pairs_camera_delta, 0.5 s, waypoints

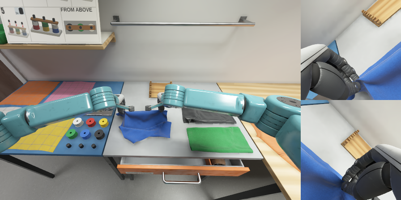R 54 50 589, 0 69 72, -6 -72 69, 0, tips 16 43 123, 21 55 125, 5 53 123. L -141 58 581, 0 69 72, 6 72 -69, 0, tips 16 -42 122, 21 -57 125, 4 -57 124. Base. Head 0 45. Camera 1292, 0 -71 -71

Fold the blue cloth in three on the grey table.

R: position x=+3 y=-21 z=-28 rotation rx=-0.1 ry=+0.6 rz=+0.7 grip=+1 thumb thumb_x=+1 thumb_y=+10 thumb_z=-4 index index_x=-1 index_y=-8 index_z=-3 middle middle_x=+0 middle_y=-1 middle_z=-1 | L: position x=+3 y=-24 z=-26 rotation rx=+0.1 ry=+0.6 rz=+0.7 thumb thumb_x=+0 thumb_y=-9 thumb_z=-4 index index_x=-1 index_y=+8 index_z=-3 middle middle_x=+0 middle_y=+2 middle_z=-1 | base forward=+0 left=+0 turn_left=+0.0 | head pan=+0.1 tilt=+0.0
